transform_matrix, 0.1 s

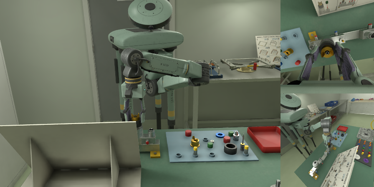R 641 -234 1006, 1 0 -100, -50 -87 0, 47. Base. Camera 1548 -450 1425, -92 24 -32, 27 96 -5
matrix: 0.868 -0.497 0.005 0.641 -0.497 -0.868 -0.002 -0.234 0.006 0.000 -1.000 1.006; gripper: 0.047
base: 0.000 0.000 0.000

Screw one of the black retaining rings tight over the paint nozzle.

matrix: 0.548 -0.836 0.003 0.641 -0.836 -0.548 -0.004 -0.233 0.005 0.000 -1.000 1.006; gripper: 0.038
